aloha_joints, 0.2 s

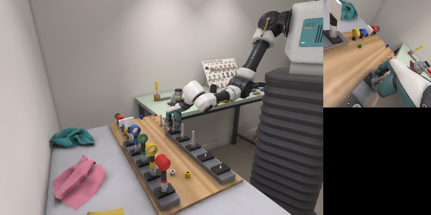R joints 24 10 71 -28 -94 89, 475 -419 63, 1 0 -100, -9 -100 -1, 14, tips 14 31 124, 24 60 126, 6 60 125, -10 42 56, -22 42 51. Torso joints 442. Base. Camera 1096 114 459, -67 -66 -34, -69 72 -4
[0.415, 0.178, 1.232, -0.481, -1.643, 1.550, 0.14, 0.014, 0.031, 0.124, 0.024, 0.060, 0.126, 0.006, 0.060, 0.125, -0.010, 0.042, 0.056, -0.022, 0.042, 0.051, 0.442, 0.000, 0.000, 0.000]

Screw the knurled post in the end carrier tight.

[0.617, 0.166, 0.916, -0.449, -1.828, 1.991, 0.00, 0.017, 0.045, 0.120, 0.023, 0.051, 0.123, 0.006, 0.054, 0.122, -0.011, 0.042, 0.056, -0.022, 0.042, 0.051, 0.442, 0.000, 0.000, 0.000]
